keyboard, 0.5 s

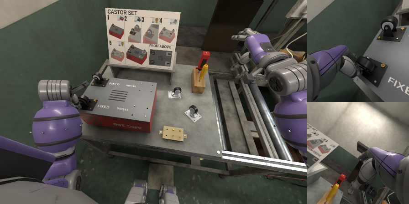R 317 260 416, -1 71 71, -2 -71 71, 96, tips 15 -12 123, 21 106 124, 4 106 125, -13 107 122. L -364 464 306, 0 100 0, 77 0 -64, 6, tips 15 -35 125, 22 -56 125, 4 -57 126, -12 -51 122. Base. Head 9 55. Camera 632, 0 82 57, 100 0 0

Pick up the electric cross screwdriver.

L> r3 z13 thumb 0 4 0 index 0 -6 0 middle 0 -5 0 ring 0 -10 0
